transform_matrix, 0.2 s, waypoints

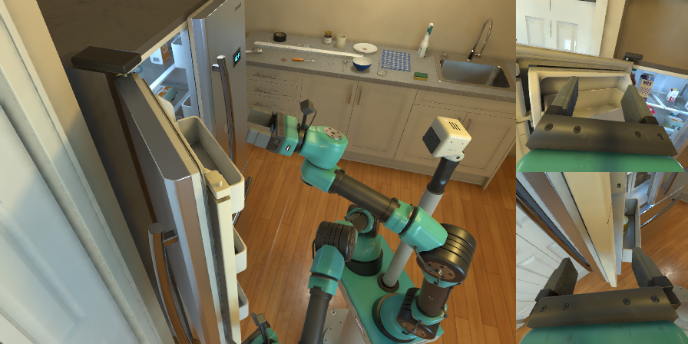R 632 169 1149, 43 -82 -38, -89 -46 0, 88. L 541 -60 1701, 91 -28 30, -30 -96 0, 70. Camera 702 591 2176, -19 -71 -68, -97 26 0
right matrix: 0.175 -0.886 0.429 0.632 -0.334 -0.463 -0.821 0.169 0.926 0.000 -0.377 1.149; gripper: 0.088
left matrix: -0.289 -0.296 0.910 0.541 0.093 -0.955 -0.281 -0.060 0.953 0.003 0.304 1.701; gripper: 0.070

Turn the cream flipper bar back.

right matrix: 0.174 -0.886 0.429 0.627 -0.334 -0.463 -0.821 0.180 0.926 -0.001 -0.376 1.149
left matrix: -0.288 -0.296 0.911 0.541 0.094 -0.955 -0.281 -0.060 0.953 0.004 0.303 1.701
